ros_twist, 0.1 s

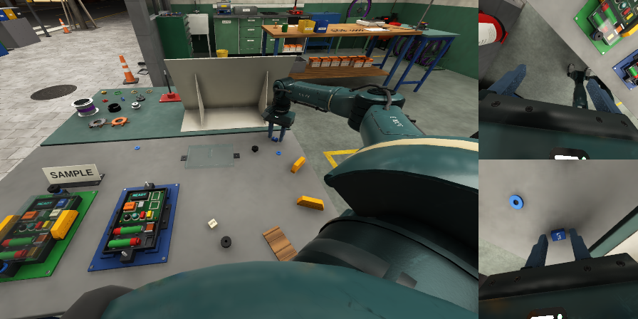R 494 -540 22, -1 0 -100, 94 33 0, 40. L 421 416 237, 0 0 -100, 0 -100 0, 110. Base. Head -37 44. Camera 95 -49 478, 58 -43 -69, -60 -80 0

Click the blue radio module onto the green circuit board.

right_twist: {linear: {x: 0.000, y: 0.000, z: 0.000}, angular: {x: 0.00, y: 0.00, z: 0.00}}
right_gripper: {position: 0.040}
left_twist: {linear: {x: 0.000, y: 0.000, z: 0.000}, angular: {x: 0.00, y: 0.00, z: 0.00}}
left_gripper: {position: 0.110}
cmd_vel: {linear: {x: 0.000, y: 0.000}, angular: {z: 0.00}}
head: {pan: 0.00, tilt: 0.00}
